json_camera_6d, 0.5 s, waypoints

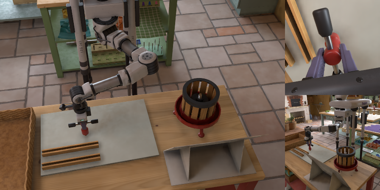R -295 148 1667, -1 67 74, -21 -73 65, 29. Base. Camera 1439, 0 -67 -74
{"arm": {"position": [-0.295, 0.148, 1.667], "rotation": [-0.977, 0.152, -0.147, -0.211, -0.728, 0.652], "gripper": 0.029}, "base": [0.000, 0.000, 0.000]}

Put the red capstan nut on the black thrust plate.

{"arm": {"position": [-0.212, 0.083, 1.622], "rotation": [-0.810, 0.429, -0.399, -0.586, -0.604, 0.540], "gripper": 0.000}, "base": [0.000, 0.000, 0.000]}
